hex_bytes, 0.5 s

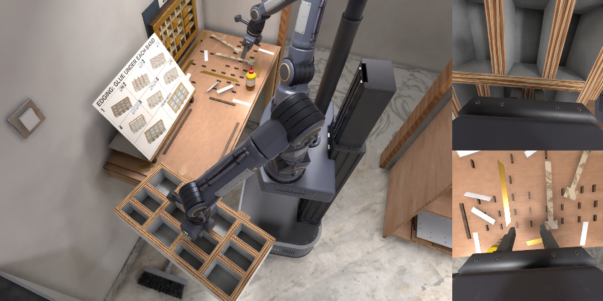R 78 924 1197, -25 96 10, 38 0 93, 52. L -87 904 321, 0 100 0, 59 0 80, 18. Base. Camera 1879, -1 83 56, 100 2 0

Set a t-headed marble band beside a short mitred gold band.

69AA5E8A28159067EB87D800800800800800800FFF800800800
